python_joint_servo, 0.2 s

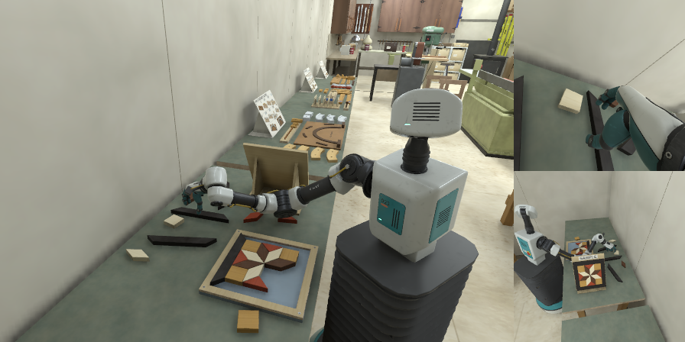R joints 35 42 91 -4 -98 62, 500 -595 81, 6 -18 -98, 25 -95 18, 62, tips 15 8 124, 24 85 126, 6 85 125, -10 41 66, -21 39 60. Torso joints 224. Base. Camera 826 431 745, -47 -77 -43, -86 51 1
arm.servo_j([0.603, 0.730, 1.587, -0.074, -1.703, 1.074])
arm.gripper.move(0.062)
arm.move_thumb(0.015, 0.008, 0.124)
arm.move_index(0.024, 0.085, 0.126)
arm.move_middle(0.006, 0.085, 0.125)
arm.move_ring(-0.010, 0.041, 0.066)
arm.move_little(-0.021, 0.039, 0.060)
torso.move(0.224)
base.move(0.000, 0.000, 0.000)

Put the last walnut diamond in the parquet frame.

arm.servo_j([0.619, 0.804, 1.532, 0.030, -1.657, 1.051])
arm.move_thumb(0.015, 0.009, 0.124)
arm.move_ring(-0.010, 0.041, 0.065)
